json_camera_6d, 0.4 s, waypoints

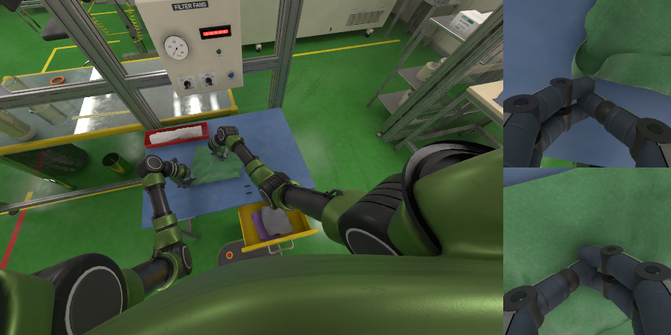R -174 -56 969, 0 47 88, 98 17 -9, 0, tips 0 0 142, 12 1 145, -12 1 145. L -312 79 850, 0 47 88, 92 -34 18, 0, tips 0 0 143, 12 -2 145, -12 -2 145. Base. Camera 1646, 0 -47 -88
{"right": {"position": [-0.174, -0.056, 0.969], "rotation": [0.196, -0.867, 0.458, 0.981, 0.173, -0.094], "gripper": 0.000, "thumb": [0.000, 0.000, 0.142], "index": [0.012, 0.001, 0.145], "middle": [-0.012, 0.001, 0.145]}, "left": {"position": [-0.312, 0.079, 0.850], "rotation": [-0.384, -0.814, 0.435, 0.923, -0.339, 0.180], "gripper": 0.000, "thumb": [0.000, 0.000, 0.143], "index": [0.012, -0.002, 0.145], "middle": [-0.012, -0.002, 0.145]}, "base": [0.000, 0.000, 0.000]}

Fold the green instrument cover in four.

{"right": {"position": [-0.174, -0.053, 0.971], "rotation": [0.197, -0.866, 0.460, 0.980, 0.172, -0.096], "gripper": 0.000, "thumb": [0.000, 0.013, 0.134], "index": [0.012, -0.010, 0.139], "middle": [-0.012, -0.011, 0.139]}, "left": {"position": [-0.312, 0.077, 0.851], "rotation": [-0.401, -0.810, 0.427, 0.916, -0.355, 0.185], "gripper": 0.000, "thumb": [0.000, -0.001, 0.142], "index": [0.012, 0.000, 0.144], "middle": [-0.012, 0.000, 0.144]}, "base": [0.000, 0.000, 0.000]}
